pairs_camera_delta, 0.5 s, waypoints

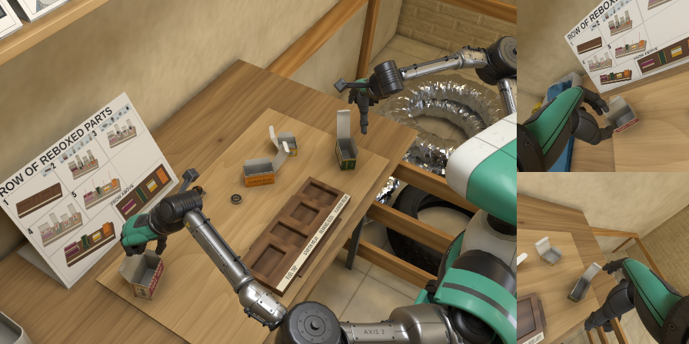R 261 -150 1395, 0 67 74, -11 -73 67, 96, tips 15 -12 123, 23 106 124, 6 106 125, -10 40 66, -21 38 60. L -241 167 1178, 0 68 73, 97 18 -17, 28, tips 15 -24 125, 24 -66 126, 6 -68 125, -10 -40 66, -22 -39 60. Base. Camera 2009, 0 -68 -73

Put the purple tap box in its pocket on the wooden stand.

R: position x=+0 y=+0 z=+0 thumb thumb_x=+0 thumb_y=+0 thumb_z=+0 index index_x=+0 index_y=+0 index_z=+0 middle middle_x=+0 middle_y=+0 middle_z=+0 ring ring_x=+0 ring_y=+0 ring_z=-1 little little_x=+1 little_y=+0 little_z=+0 | L: position x=+0 y=+47 z=+52 rotation rx=+0.1 ry=+0.0 rz=+0.0 grip=-9 thumb thumb_x=+0 thumb_y=-5 thumb_z=+0 index index_x=+0 index_y=+1 index_z=-1 middle middle_x=+0 middle_y=+4 middle_z=+0 ring ring_x=+1 ring_y=+0 ring_z=+0 little little_x=+1 little_y=+0 little_z=-1 | base forward=+0 left=+0 turn_left=+0.0
